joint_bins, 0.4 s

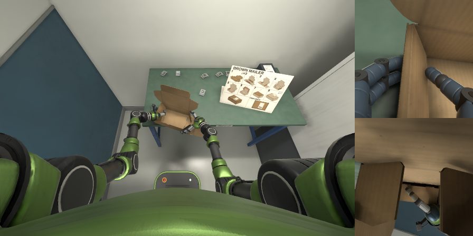R joints -2 -6 75 101 -21 133, 538 -61 34, 38 77 -51, -93 33 -19, 126, tips 0 -89 136, 12 93 134, -12 94 134. L joints 7 11 61 71 -72 18, 631 130 34, 71 -35 -61, -36 -93 11, 30, tips 0 24 146, 12 -23 147, -12 -24 147. Torso joints 746. Base. Head 0 62. Camera 97 0 912, 47 0 -88, 0 -100 0

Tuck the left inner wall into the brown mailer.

128 128 130 115 128 143 254 128 128 128 128 128 128 128 128 128 128 128 128 128 128 128 55 128 128 128 128 128 128 128 128 128 128 128 128 128 128 128
